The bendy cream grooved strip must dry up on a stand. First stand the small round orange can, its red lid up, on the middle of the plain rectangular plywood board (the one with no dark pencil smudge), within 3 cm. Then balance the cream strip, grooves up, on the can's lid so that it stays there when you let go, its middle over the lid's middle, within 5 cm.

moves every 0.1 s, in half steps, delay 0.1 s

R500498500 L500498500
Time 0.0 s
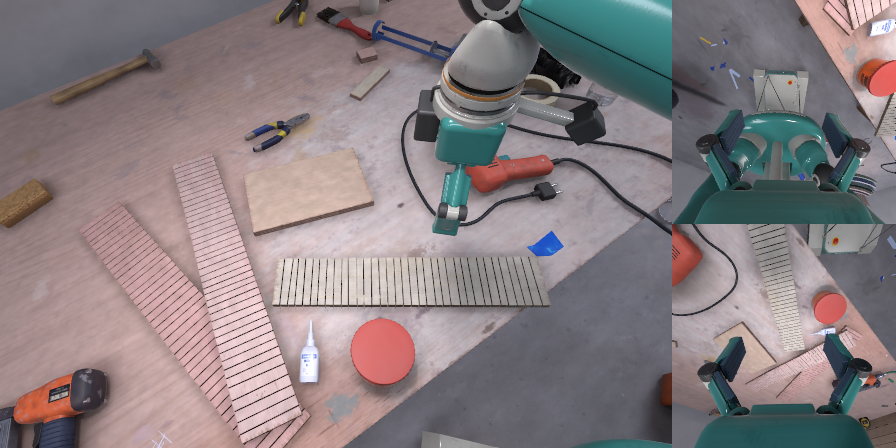C558 R529588309500600500479500402096e584552269 L495597209500600500521500598096e539553154

R501502498498502499500
R500508496495508497500
R497516494491516495500
R496526491486522492500
R495532488483526490500
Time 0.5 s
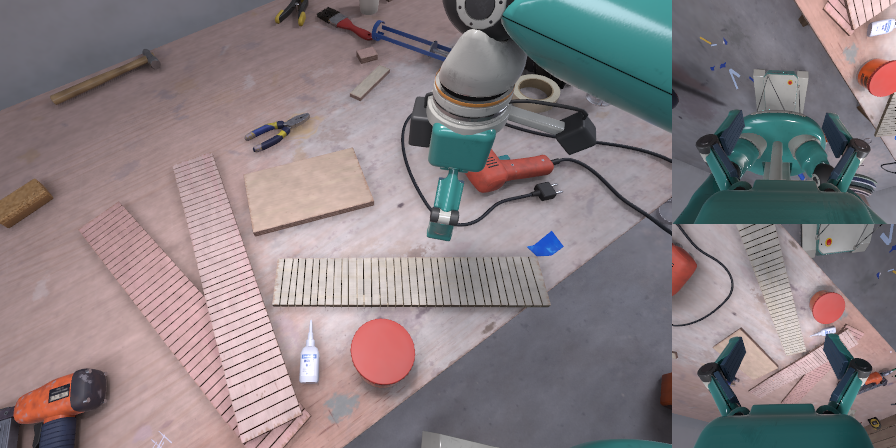C558 R528592307504600493468495405096e582553271 L495597209500600500521500598096e539553154

R494536487482530492500
R492536486482530492500
R492536486481530489500 L503496499
R492536486481530489500
R494536487480530491500
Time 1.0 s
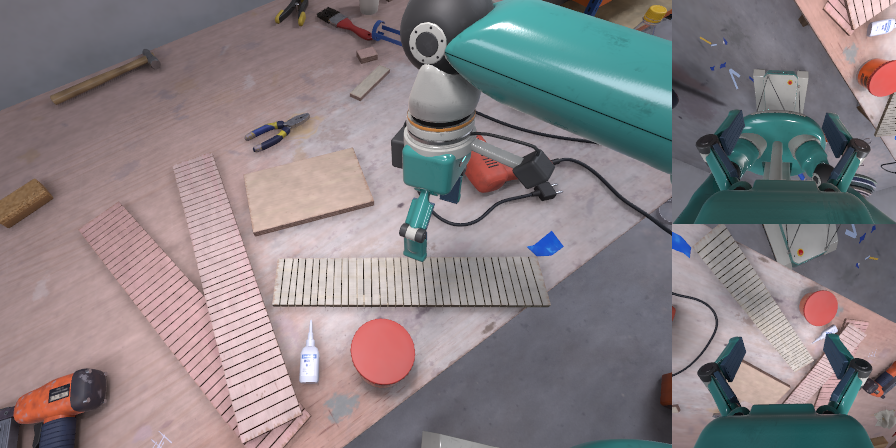C558 R525603304508596474442483420096e577557275 L495597209500600500521500598096e539553154

R494536487480532491500
R494536487481532489500
R492536486481530489500
R492536486480530491500
R492536486482530492500
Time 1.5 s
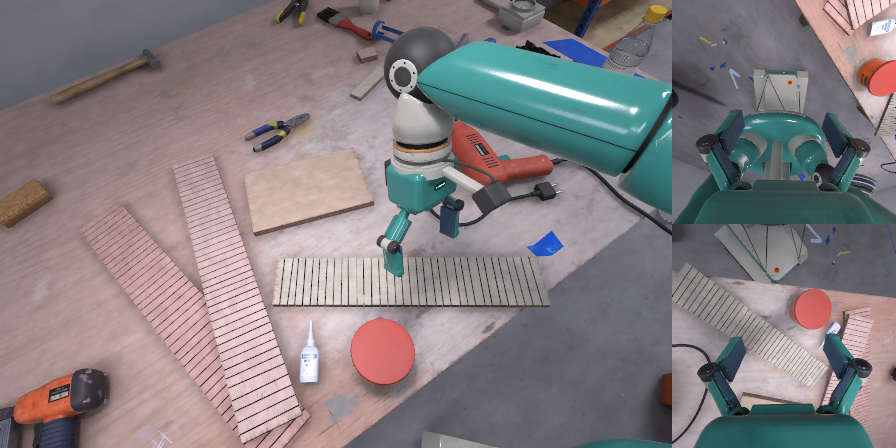C558 R523613300507589454420477445096e574561280 L495597209500600500521500598096e539553154

R493536489482530492500
R493534489481530489500
R491536488481530489500
R492536486482530492500
R492536486482532492500
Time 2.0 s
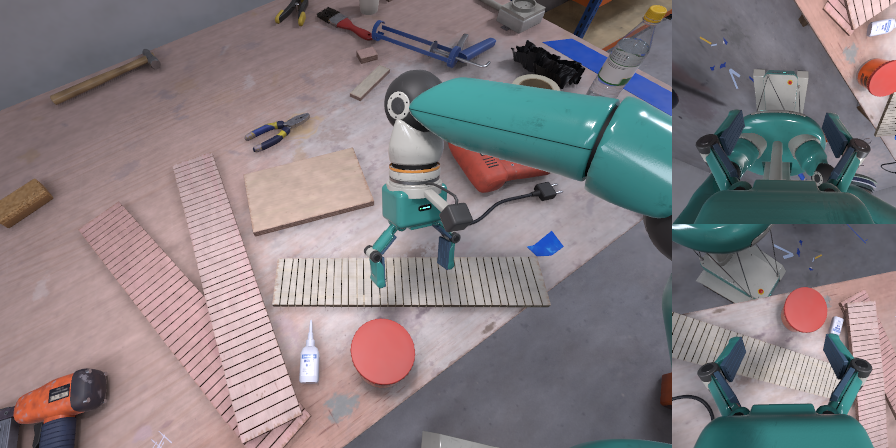C558 R521624297499579438406478474096e573565284 L495597209500600500521500598096e539553154

R491534488481532489500
R491534488481530489500
R491536488482530492500
R493536489482530492500
R493534489481530489500
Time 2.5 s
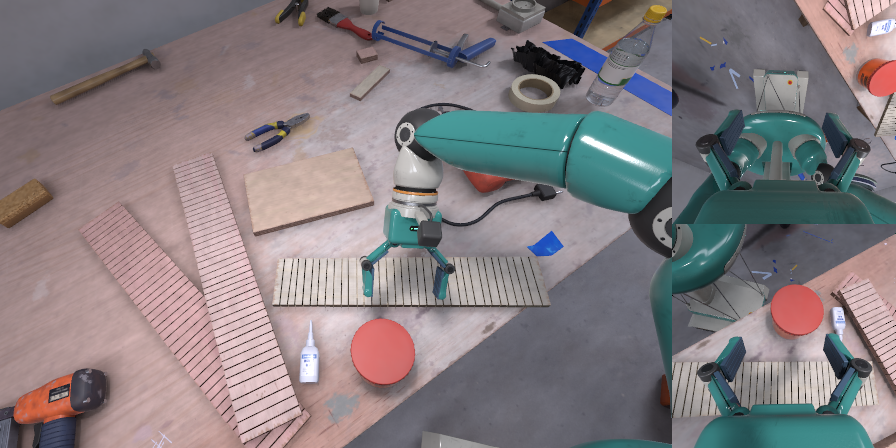C558 R518635293486567427401486506096e573569288 L495597209500600500521500598096e539553154

R491536488481530489500
R491536488483530490500
R493532489482530492500
R493524492485524494500
R496518495491516495500
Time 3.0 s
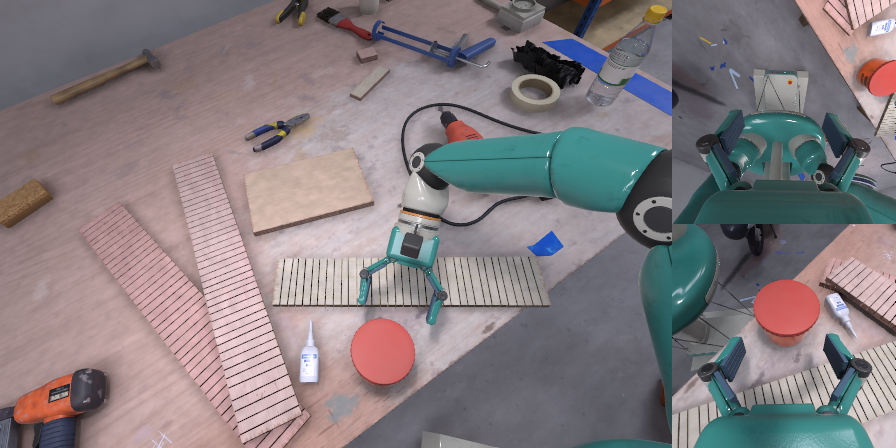C558 R515644290471556422406498534096e574572292 L495597209500600500521500598096e539553154

R498508496495508497500
R501502498498504499500
hold
hold
R500496500
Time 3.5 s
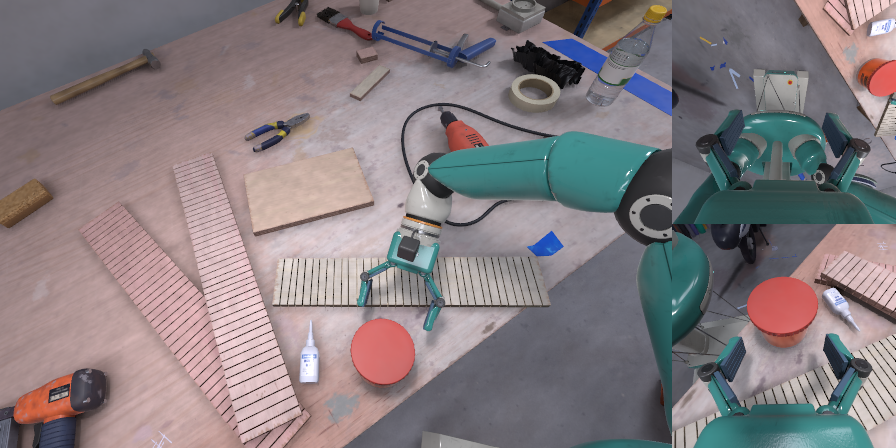C558 R515646290468554422408500538096e574572293 L495597209500600500521500598096e539553154

hold
hold
R501494498
hold
hold
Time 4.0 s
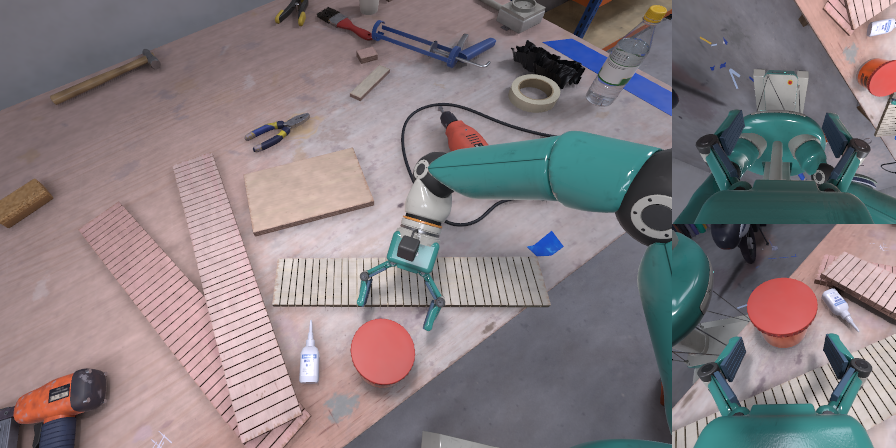C558 R515645290468555422407500538096e575572292 L495597209500600500521500598096e539553154

hold
R499502493
R496510484
R489518471
R487524463
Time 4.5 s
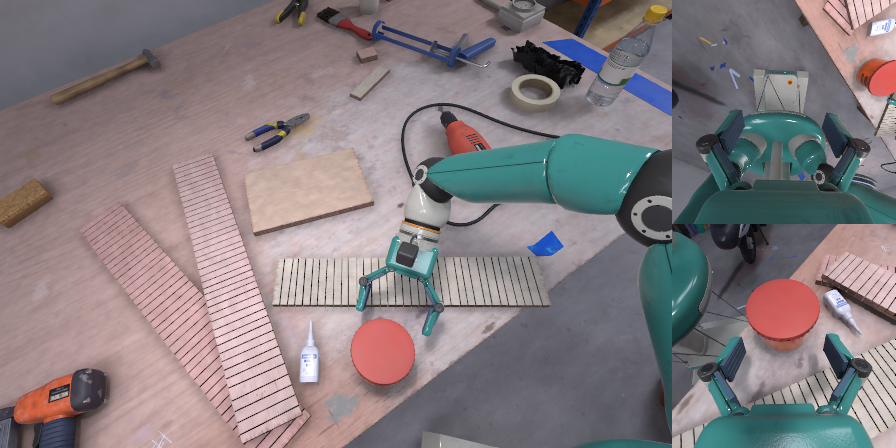C558 R514648286468554422407500538096e574572292 L495597209500600500521500598096e539553154

R486526460
R487524463
R488518468
R492514474
R494510483
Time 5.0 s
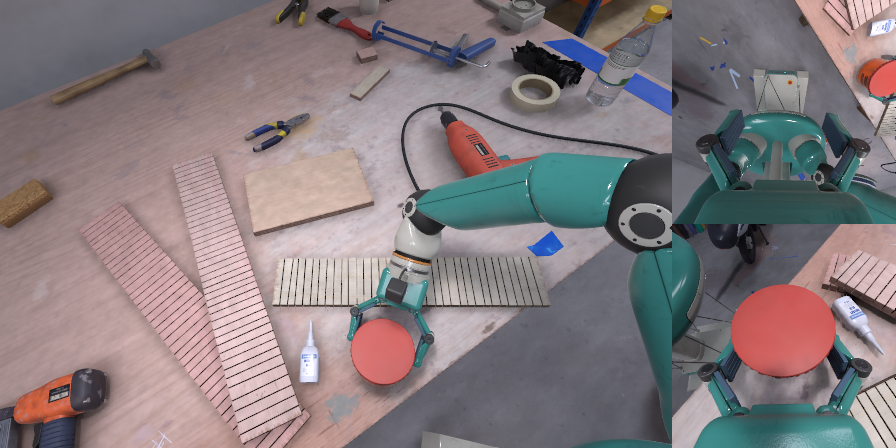C558 R510654277468554422407500538096e570573291 L495597209500600500521500598096e539553154

R495504488
R499502495
hold
hold
hold
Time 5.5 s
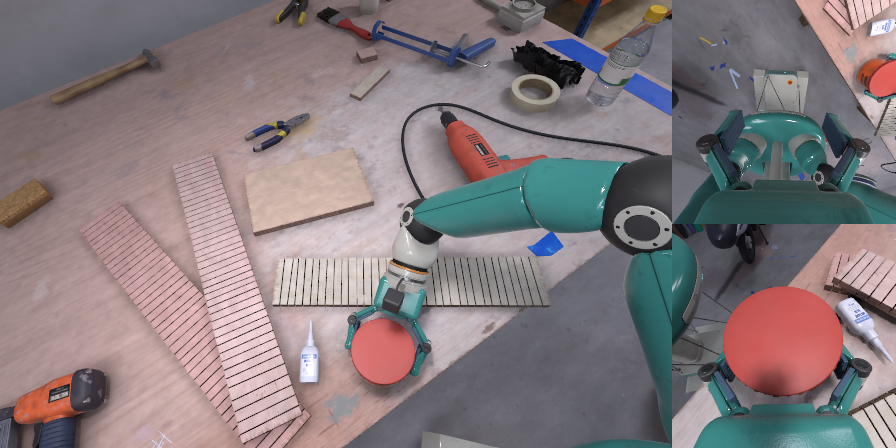C558 R509655276468554422407500538096e570573291 L495597209500600500521500598096e539553154

hold
R500496500500500500460
R500496500500500500460
R500498500500500500460
R503498499500500500460
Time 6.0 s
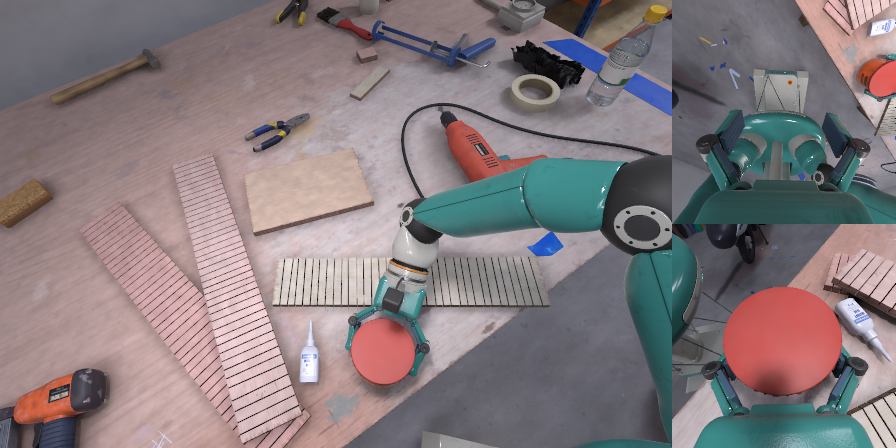C558 R509655276468554422407500538087e570573291 L495597209500600500521500598096e539553154

R502498501500500500490
R502498501500500500490
R500496500500500500490
R500482500
R501464498
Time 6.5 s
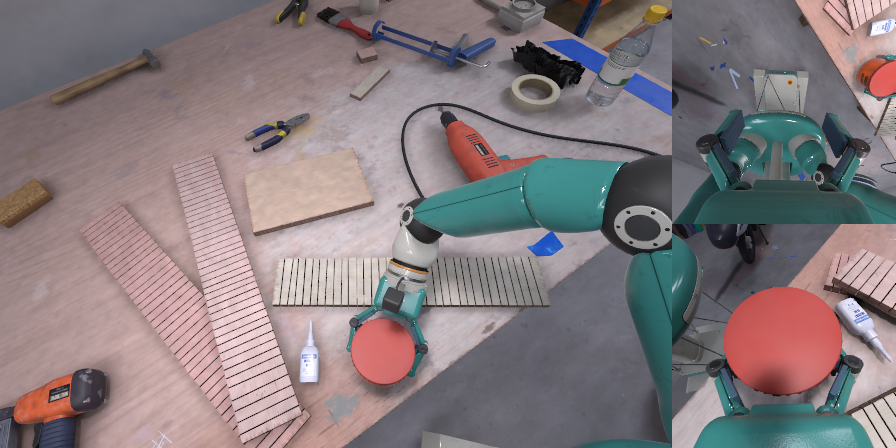C558 R509654276468554422407500538087e570572291 L495597209500600500521500598096e539553154

R501454498
R503456499
R502472501
hold
hold
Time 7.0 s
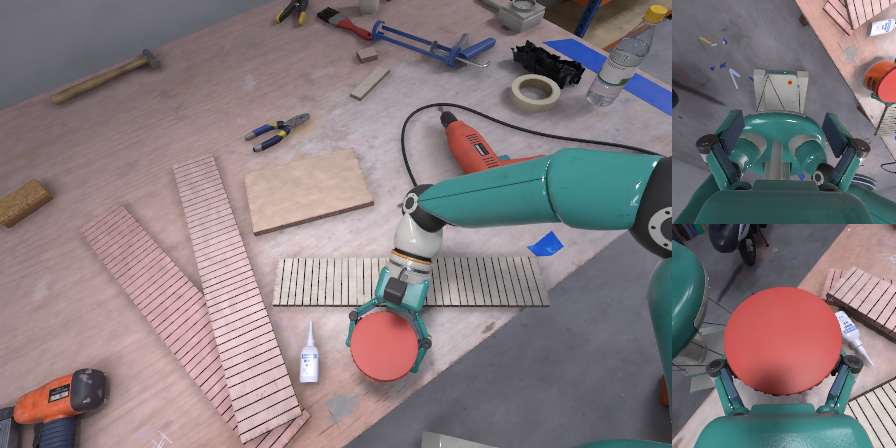C558 R510646276468555422407500538087e573568288 L495597209500600500521500598096e539553154

hold
hold
R497488510500506500500
R492478523500512500500
R482470543500520500500
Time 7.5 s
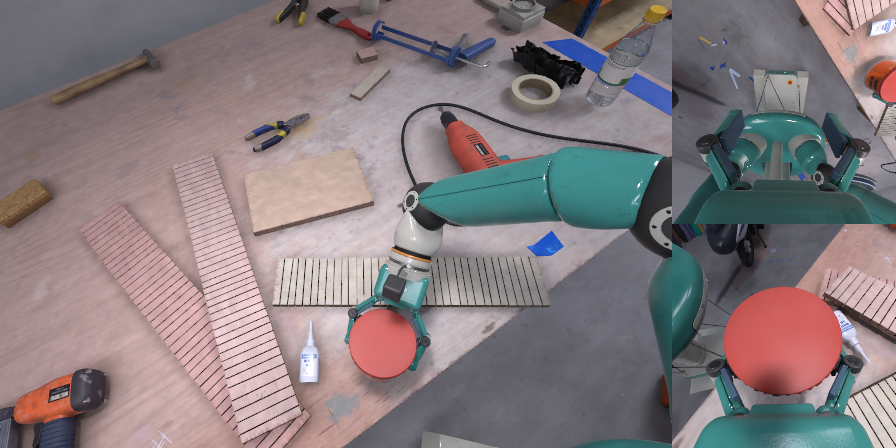C558 R508644278465555424409501542087e573568288 L495597209500600500521500598096e539553154

R476468562500528500500
R470476577500534500500
R466486584501536503500
R466494589501538503500
R465496590500538500500
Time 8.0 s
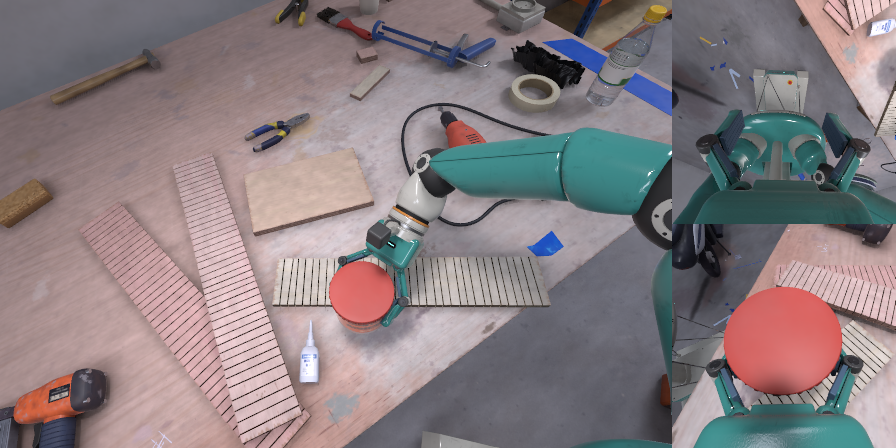C558 R500640299443554438426500567087e575570291 L495597209500600500521500598096e539553154

R466496589500538500500
R466496589502538501500
R465498590502538501500
R465498590500538500500
R466498591500538500500
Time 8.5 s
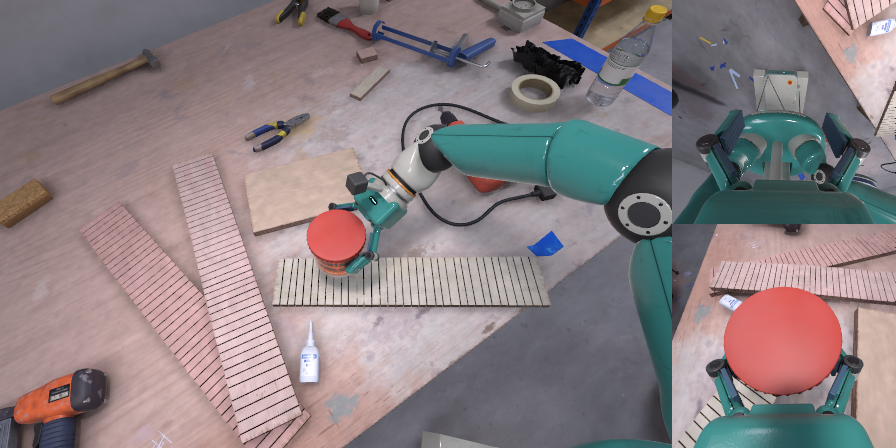C558 R490640323426554461454501589087e574576295 L495597209500600500521500598096e539553154

R466496591502538501500
R465496590502538501500
R465496590500538500500
R466496591500536500500
R467498590502534501500
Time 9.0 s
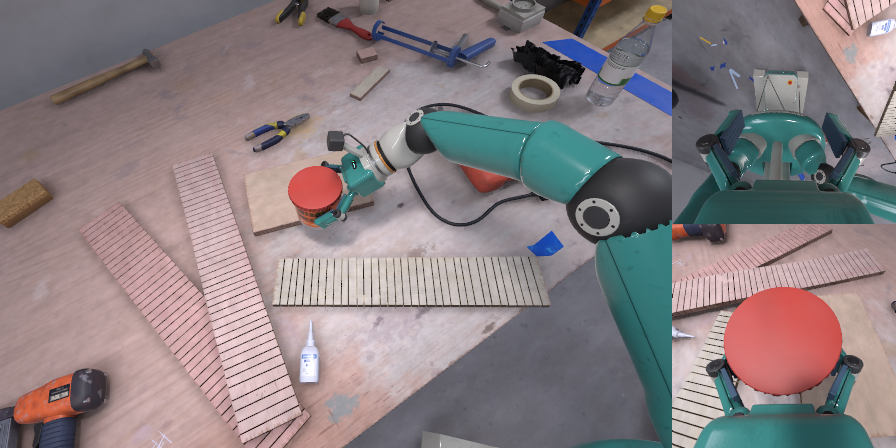C558 R481640349417555488486501599087e569585300 L495597209500600500521500598096e539553154

R469508579502530501500
R473520568502524501500
R480530551502514501500
R486534536
R493530521
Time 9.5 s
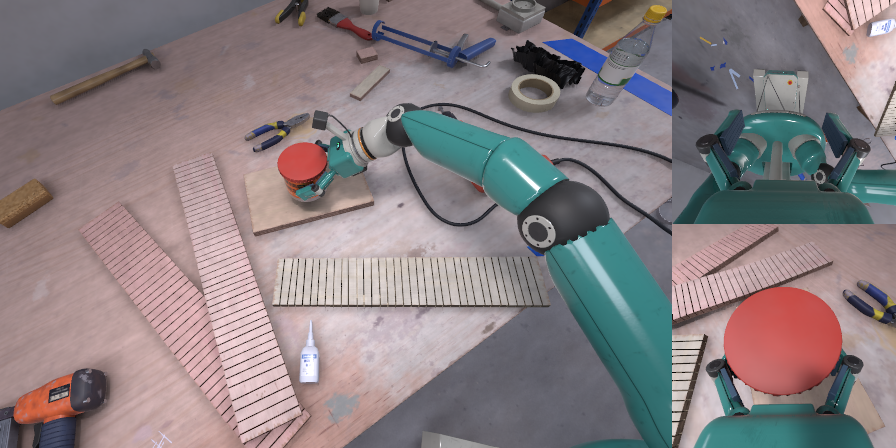C558 R475647365416555503503500600087e562601304 L495597209500600500521500598096e539553154

R497522510
R501512503
R502506501
hold
R501500498
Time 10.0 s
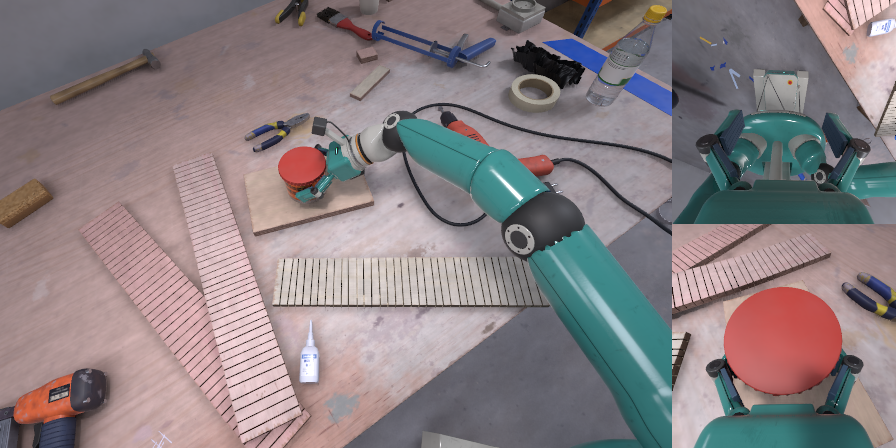C558 R474651367416554503504500600087e561605305 L495597209500600500521500598096e539553154

hold
hold
R500496500
hold
hold
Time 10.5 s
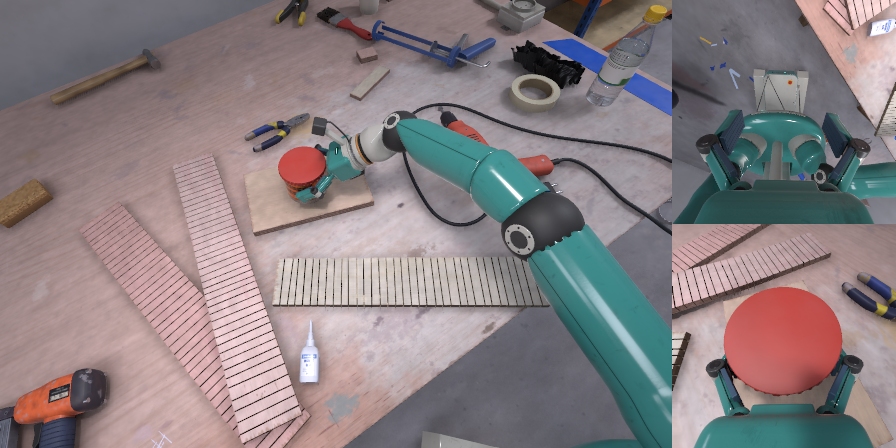C558 R474651367416554503503500600087e561605305 L495597209500600500521500598096e539553154

hold
hold
hold
hold
hold
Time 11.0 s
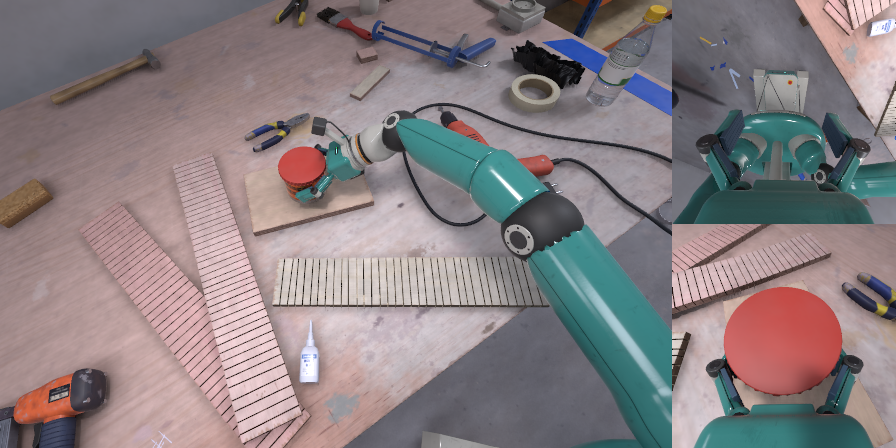C558 R474651367416554503503500600087e561605305 L495597209500600500521500598096e539553154

R503496499500500500510
hold
hold
R500498500
hold
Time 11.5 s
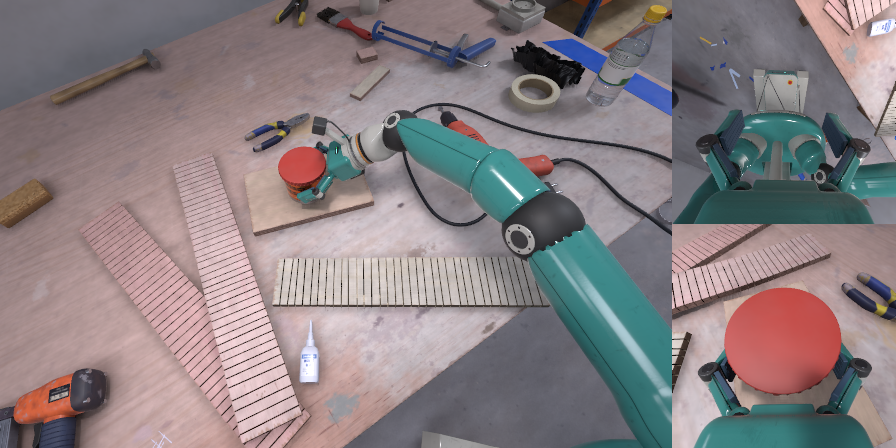C558 R474650367416554503504500600096e561605305 L495597209500600500521500598096e539553154

R505496499
R514490499
R531482499
R548472497501500498500
R561462491503500495500
